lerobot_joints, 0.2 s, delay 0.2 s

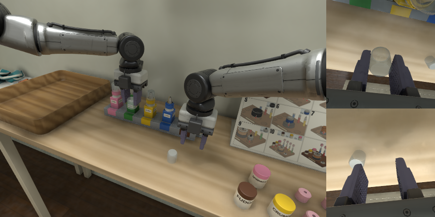R joints -27 33 -51 108 -3 -66 59, 52 -174 91, 0 0 -100, 0 -100 0, 45. L joints -23 15 -48 111 -8 -84 49, 116 59 144, 0 0 -100, -2 -100 0, 31. Torso joints 727. Base. Camera -349 -199 422, 82 25 -51, 33 -94 6
{"right_j1.pos": -27.3, "right_j2.pos": 33.3, "right_j3.pos": -50.7, "right_j4.pos": 107.7, "right_j5.pos": -2.7, "right_j6.pos": -65.6, "right_j7.pos": 59.3, "right_grip.pos": 48, "left_j1.pos": -23.4, "left_j2.pos": 14.9, "left_j3.pos": -48.0, "left_j4.pos": 110.8, "left_j5.pos": -7.6, "left_j6.pos": -84.4, "left_j7.pos": 48.9, "left_grip.pos": 33, "t1.pos": 727.5, "forward.pos": 0.0, "left.pos": 0.0, "turn_left.pos": 0.0}

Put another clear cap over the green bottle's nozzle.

{"right_j1.pos": -25.8, "right_j2.pos": 25.1, "right_j3.pos": -54.2, "right_j4.pos": 97.9, "right_j5.pos": -8.2, "right_j6.pos": -63.4, "right_j7.pos": 61.6, "right_grip.pos": 48, "left_j1.pos": -17.1, "left_j2.pos": 18.1, "left_j3.pos": -41.9, "left_j4.pos": 116.2, "left_j5.pos": 1.4, "left_j6.pos": -91.8, "left_j7.pos": 43.1, "left_grip.pos": 31, "t1.pos": 727.7, "forward.pos": 0.0, "left.pos": -0.1, "turn_left.pos": 0.0}
